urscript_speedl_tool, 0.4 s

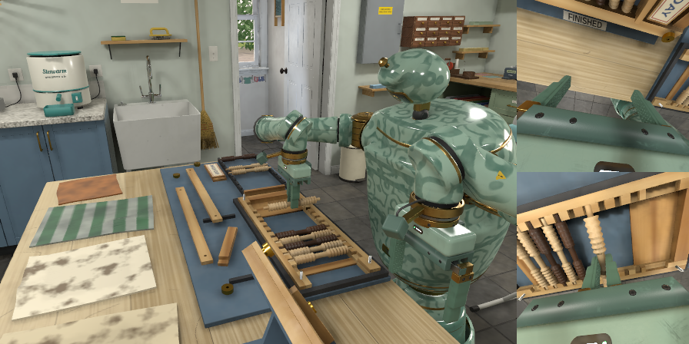R 88 456 932, 0 100 1, -33 -1 94, 11. L 245 380 476, 0 100 0, -33 0 95, 110. Base. Camera 1420, 0 37 93, 100 1 0

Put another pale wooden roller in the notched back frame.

speedl(in_tool([-0.001, -0.081, 0.067, 0.00, 0.00, 0.00]), a=5) # right
rq_move(254) # right
speedl(in_tool([0.000, 0.000, 0.000, 0.00, 0.00, 0.00]), a=5) # left
rq_move(0) # left
set_base([0.000, 0.000, 0.000])
